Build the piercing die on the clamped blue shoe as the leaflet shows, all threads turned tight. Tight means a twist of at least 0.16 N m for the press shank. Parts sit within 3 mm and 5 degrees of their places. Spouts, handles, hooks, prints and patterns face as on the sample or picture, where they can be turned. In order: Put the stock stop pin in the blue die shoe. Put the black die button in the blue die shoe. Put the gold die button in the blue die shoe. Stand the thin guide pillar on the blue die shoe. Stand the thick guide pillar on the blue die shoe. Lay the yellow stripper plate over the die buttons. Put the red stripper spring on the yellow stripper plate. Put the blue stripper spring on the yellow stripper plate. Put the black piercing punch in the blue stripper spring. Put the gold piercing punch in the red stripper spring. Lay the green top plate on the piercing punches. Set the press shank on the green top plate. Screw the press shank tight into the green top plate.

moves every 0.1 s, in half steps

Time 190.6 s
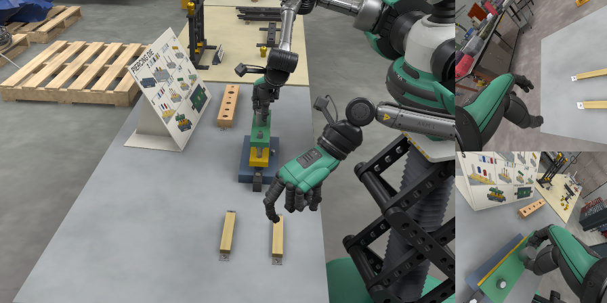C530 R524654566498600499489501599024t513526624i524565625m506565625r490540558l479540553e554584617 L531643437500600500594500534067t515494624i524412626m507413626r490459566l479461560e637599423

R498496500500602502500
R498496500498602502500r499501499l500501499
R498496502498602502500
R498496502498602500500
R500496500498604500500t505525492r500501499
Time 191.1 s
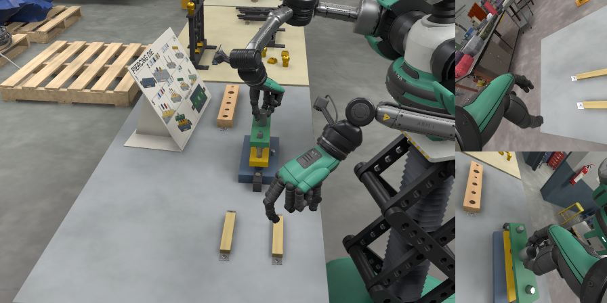C530 R524654566498600500573501568024t513526624i524565625m506565625r490541557l478541551e552591614 L531643437500600500594500534067t515494624i524412626m507413626r490459566l479461560e637599423

R500496502498604502500
R498496502498602502500
R500496502498586500500
R500496502498568500500
R500496500498558502500
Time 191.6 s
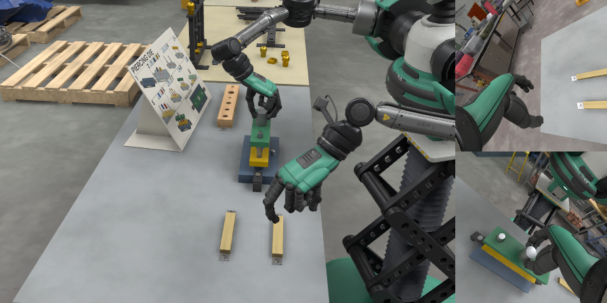C530 R524654566499600502600501493024t514526624i524565625m506565625r490542556l478541551e553595624 L531643437500600500594500534067t515494624i524412626m507413626r490459566l479461560e637599423

R500496500498556502500
R500496502498554500500
R500496502498554500500
R500496500500554500500
R500496500500554502500
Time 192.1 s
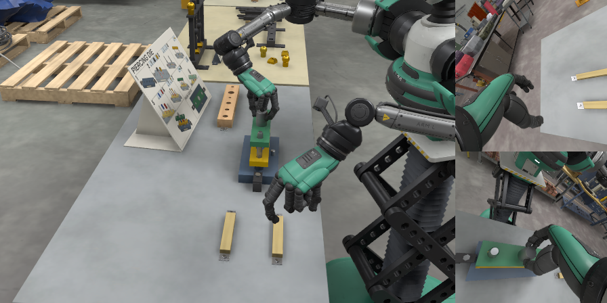C530 R524654566500600502584501446024t513526624i524565625m506565625r490542556l478541551e557595635 L531643437500600500594500534067t515494624i524412626m507413626r490459566l479461560e637599423

R500496500498554502500
R500496500498554502500t507525492r500501499
R500496500500544500500
R500496500500528500500t510525492m499488495
R500500498500486500500
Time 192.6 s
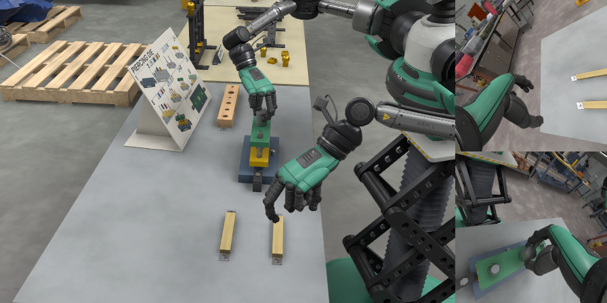C530 R524654566500600501556501417024t511526624i524565625m506565625r490543556l478541551e562595644 L531643437500600500594500534067t515494624i524412626m507413626r490459566l479461560e637599424

hold
hold
R502498500
hold
R502498500500514500500
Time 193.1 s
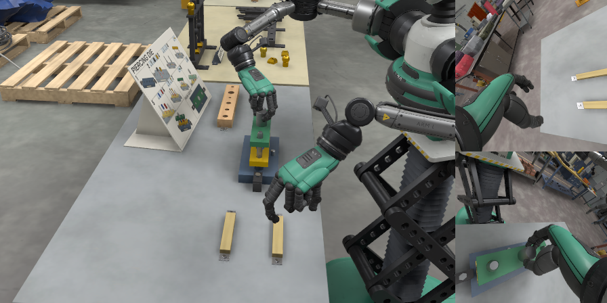C530 R524654566500600501564501423024t513526624i524565625m506564625r490543556l478541551e560595642 L531643437500600500594500534067t515494624i524412626m507413626r490459566l479461560e637599423

R502498500500534500500
R502498500500538502500t510525492i497487496
R502498500500522502500
hold
hold
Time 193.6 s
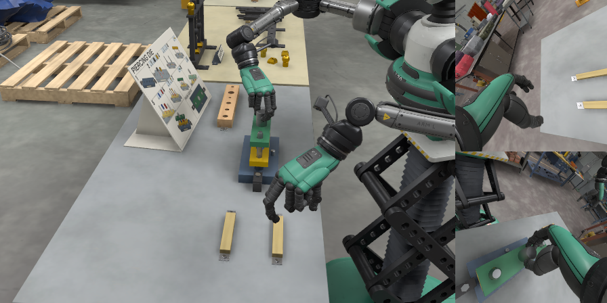C530 R524654566499600501548501412024t512526624i524564625m506565625r490543556l478541551e563595647 L531643437500600500594500534067t515494624i524412626m507413626r490459566l479461560e637599423

Rt509520495i498491497m500491497
Rt503507499i499497499m500497499
R500496500500502500500t500499500i500501500m500501500
Rt500499500i500501500m500501500
R500498500t500499500i500502500m500502500
Rt500498500i500502500m500502500
Rt501495500i500506500m500505500r500499501l500499501
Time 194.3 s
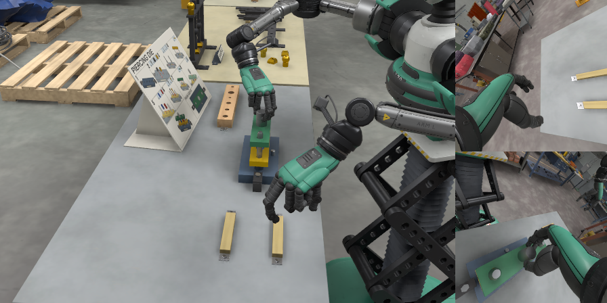C530 R524654566500600501547501412031t511523624i524567625m506568625r490543556l478541551e563595647 L531643437500600500594500534067t515494624i524412626m507413626r490459566l479461560e637599423

Rt503493500i500509500m500509500r500499502l501498503
Rt503495500r500499505l500498505
Rr500499504
Rt501500500r500499507
R500492500t501500500l501500502
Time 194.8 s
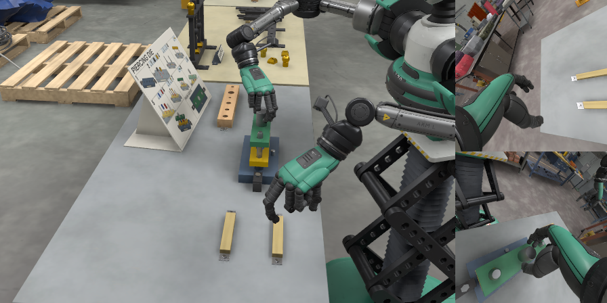C530 R524654566500600501547501412045t514517624i524576625m506577625r490541563l478539556e563594647 L531643437500600500594500534067t515494624i524412626m507413626r490459566l479461560e637599423

R500476500r500499504
R500458508r500500502l501500502
R498442520l500500502
R494438540
R492440560498500500500
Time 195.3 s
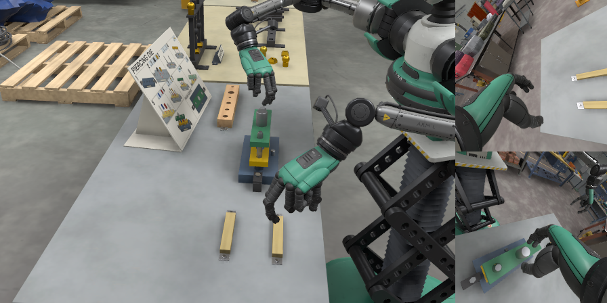C530 R523641572499600501547501412045t515517624i524576625m506577625r490540566l479539559e566591649 L531643437500600500594500534067t515494624i524412626m507413626r490459566l479461560e637599423

R492450568l500500501
R491460565
R491472551
R495482534
R498490518
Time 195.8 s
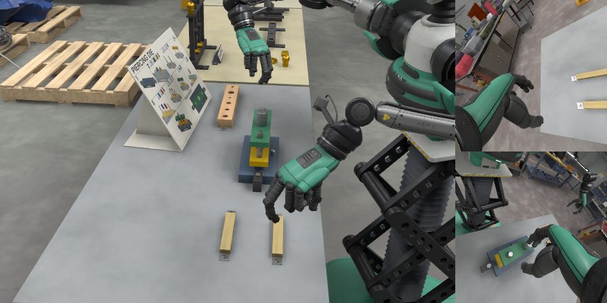C530 R522633585499600500547500412045t515517624i524576625m506577625r490540566l478539560e571590656 L531643437500600500594500534067t515494624i524412626m507413626r490459566l479461560e637599423

R499496506500500500500
hold
R500500500
hold
hold
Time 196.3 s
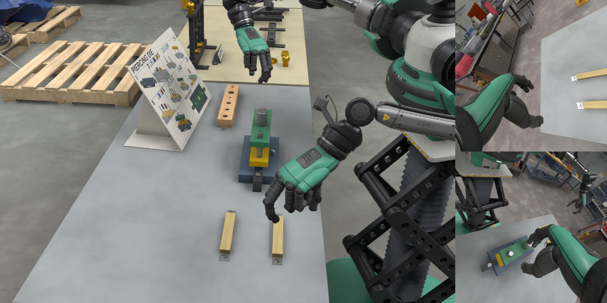C530 R521633586499600500547500412045t515517624i524576625m506577625r490540566l478539560e572590656 L531643437500600500594500534067t515494624i524412626m507413626r490459566l479461560e637599423

hold
hold
hold
hold
hold
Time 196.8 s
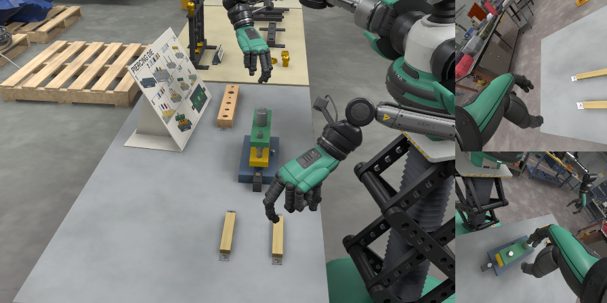C530 R521633586499600500547500412045t515517624i524576625m506577625r490540566l478539560e572590656 L531643437500600500594500534067t515494624i524412626m507413626r490459566l479461560e637599423

done
